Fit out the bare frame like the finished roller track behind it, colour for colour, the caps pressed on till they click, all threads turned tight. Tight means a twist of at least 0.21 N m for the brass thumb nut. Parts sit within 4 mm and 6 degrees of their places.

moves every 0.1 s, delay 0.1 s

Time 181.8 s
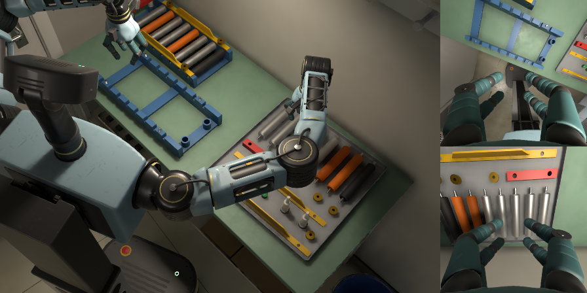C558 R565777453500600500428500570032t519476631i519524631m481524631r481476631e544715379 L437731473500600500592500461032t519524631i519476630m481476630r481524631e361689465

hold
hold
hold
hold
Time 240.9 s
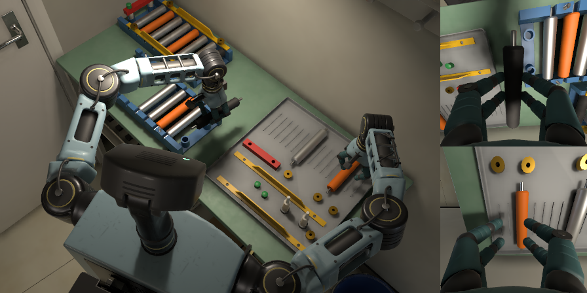C558 R602794420501600500428500570032t519475631i519524631m481524630r481476631e588722344 L494780458500600500438501579022t519518630i519480630m481480630r481518630e430709422

hold
hold
hold
hold
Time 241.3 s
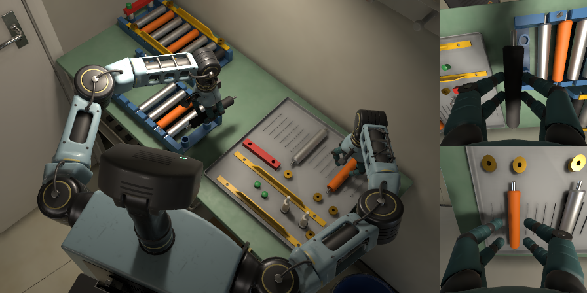C558 R600795422500600500427500569032t519475631i519524631m481524630r481476631e586722347 L492780458500600500437500578022t519518630i519480630m481480630r481518630e426709422

hold
R497504500
R498511499
R498521500
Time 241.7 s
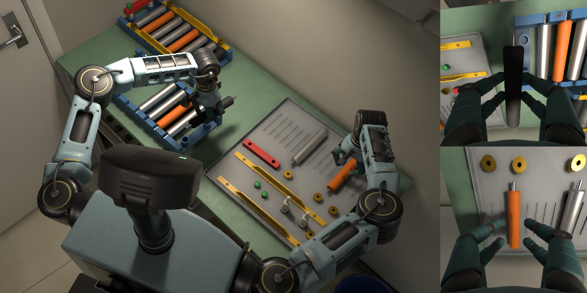C558 R600795422500600500427500569032t519475631i519524631m481524630r481476631e586722347 L492780458500600500437500578022t519518630i519480630m481480630r481518630e426709422

R497529500
R497534501
R497536500
R498531499
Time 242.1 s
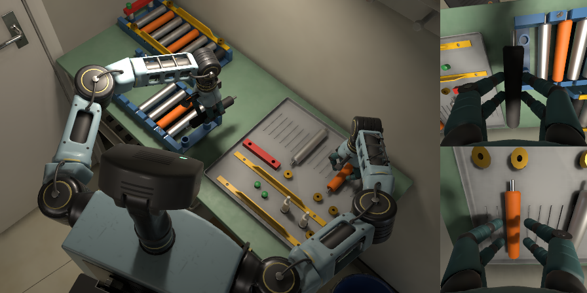C558 R600805422500600500427500569032t519475631i519524631m481524630r481476631e585726349 L492780458500600500437500578022t519518630i519480630m481480630r481518630e426709422

R498524499500500500500t500505500i500496500m500497500r500504500
R499515499
R499508499m500497500r500504500
Rt500499500i500496500m500497500r500499500 Lt500473487
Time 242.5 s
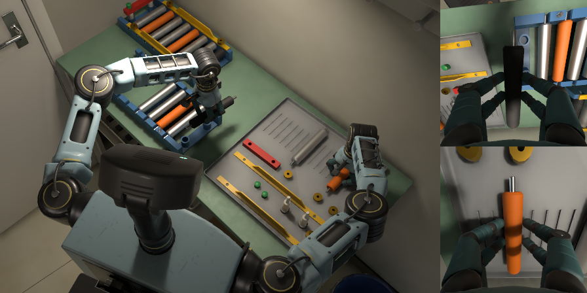C558 R600812422500600500427500569026t519479631i519521631m481522630r481478631e582731352 L492780458500600500437500578022t519518630i519480630m481480630r481518630e426709422

Rt500501500i500499500m500500501r500501500
Rt500513496i500482494m500483495r500518494
Rt500525489i500467483m500468484r500535482
Rt500531483i500458473m500458473r500544472
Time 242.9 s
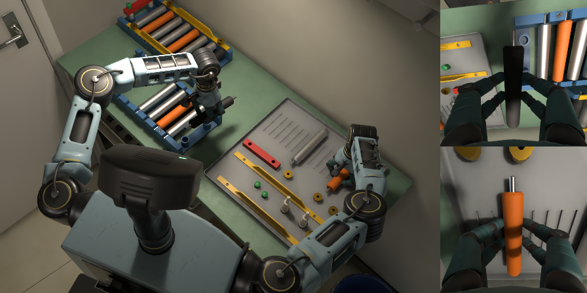C558 R600813422500600500427500569024t519479631i519520631m481520631r481479631e582732352 L492780458500600500437500578022t519518630i519480630m481480630r481518630e426709422

Rr500542473
R498495499t500529485
R498488499
R497474499t500528486i500458472
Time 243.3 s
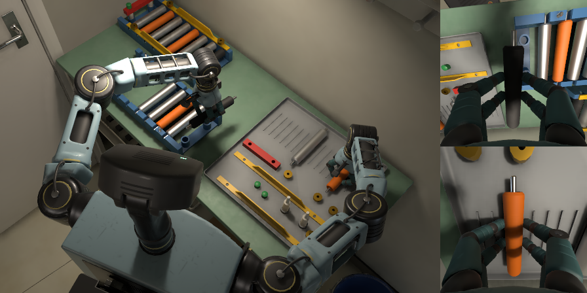C558 R599813422500600500427500569022t519481630i519520631m481520631r481481630e582732352 L492780458500600500437500578022t519518630i519480630m481480630r481518630e426709422

R495458499e507476494
R482449500e508471493
R462449502500502500500
R438458505500503500500
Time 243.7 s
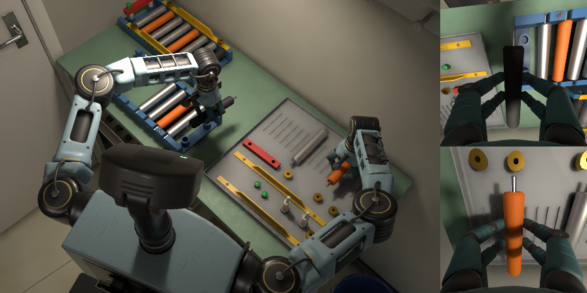C558 R597801423500600500427500569022t519481630i519520631m481520631r481481630e585726349 L492780458500600500437500578022t519518630i519480630m481480630r481518630e426709422

R417471507500504500500
R402482508500504500500e487489518
R394488509500504500500e479492528
R392490509500505500500e472494534
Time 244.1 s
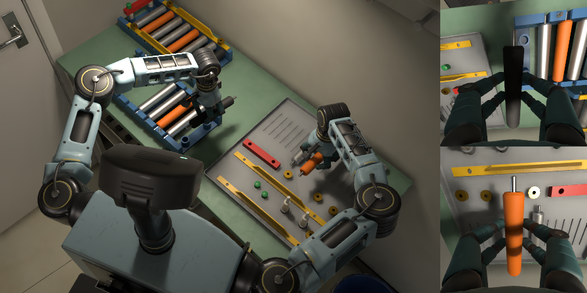C558 R572792425501600500430500572022t519481630i519520631m481520631r481481630e585720350 L492780458500600500437500578022t519518630i519480630m481480630r481518630e426709422

R391491509500505501500e465496538
R392491508500505501500e459497539
R395491508500504501500e452497540
R409492506500504501500e453500536
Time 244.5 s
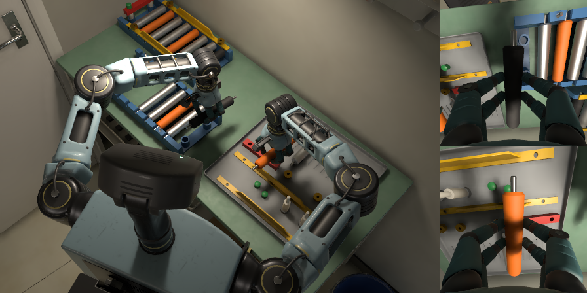C558 R542790428501600500434500575022t519481630i519520631m481520631r481481630e575717360 L492780458500600500437500578022t519518630i519480630m481480630r481518630e426709422

R429493505e460499527
R453496502
hold
R490498499
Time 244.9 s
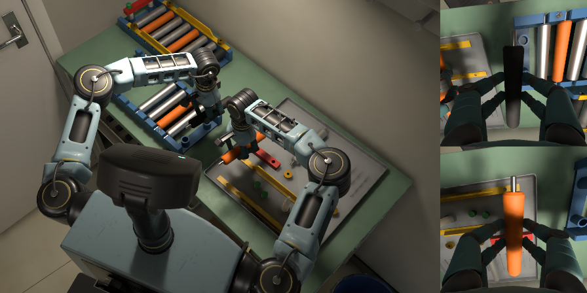C558 R516788430501600500437501577022t519481630i519520631m481520631r481481630e562717370 L492780458500600500437500578022t519518630i519480630m481480630r481518630e426709422

hold
hold
hold
Lt500474488i500542471m500542471
R500499499 B502505501
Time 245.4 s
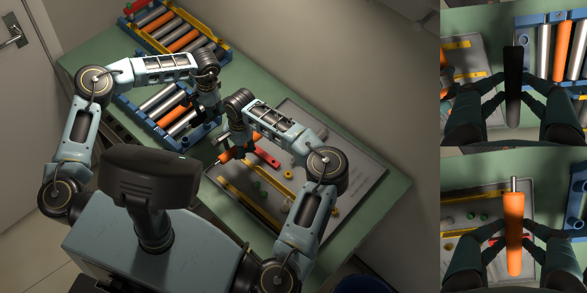C558 R515787430500600500437500577022t519481630i519520631m481520631r481481630e561717370 L492780458500600500437500578022t519518630i519480630m481480630r481518630e426709422

B506513502
B511523504
B516532506
Rt500527487m500459472 B520541508
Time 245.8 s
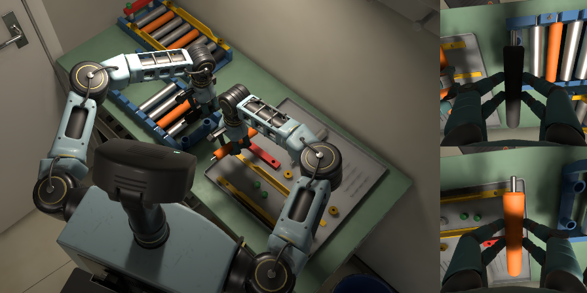C558 R510787435499600500436499577022t519481630i519520631m481520631r481481630e557717375 L487780463500600500437500577022t519519630i519481630m481480630r481519630e422709426

B523548510
B525554511
B528558511
B529561511
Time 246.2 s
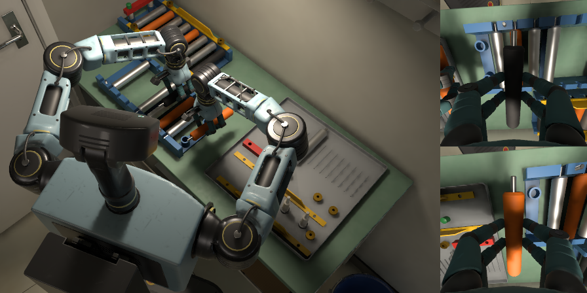C558 R490788454500600500434500575022t519481630i519520630m481520630r481481630e540717393 L466780481500600500434500575022t519519630i519481630m481480630r481519630e404709440

B530562512
B530562513
B529561512
B527558511
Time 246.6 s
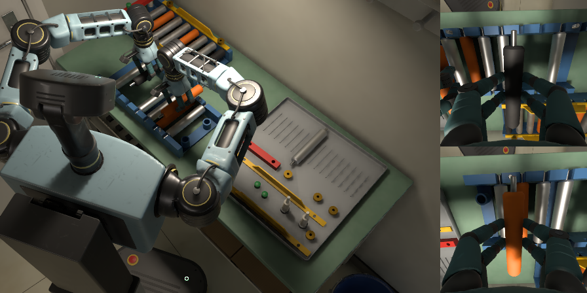C558 R465788477500600500431500573022t519481630i519520630m481520630r481481630e518717417 L440780503500600500432500573022t519519630i519481630m481480630r481519630e380709459

B525553510
B523547510
B519540508
B515532506
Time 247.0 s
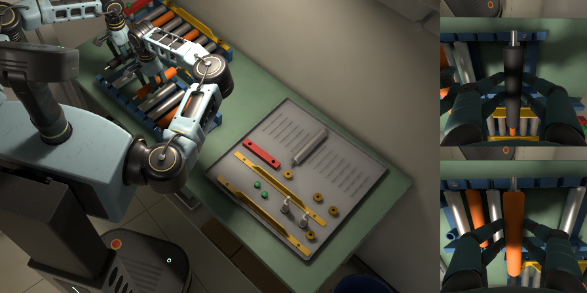C558 R444788494500600500429500570022t519481630i519520630m481520630r481481630e498717437 L418780520500600500430500571022t519519630i519481630m481480630r481519630e358709475

B511523504
B507513503
hold
hold
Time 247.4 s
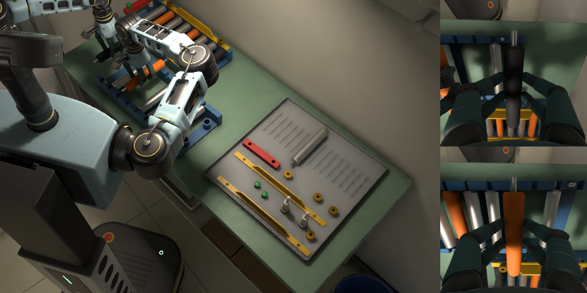C558 R435788501500600500428500570022t519481630i519520630m481520630r481481630e489717446 L409780526500600500429501570022t519519630i519481630m481480630r481519630e349709482

hold
hold
hold
hold
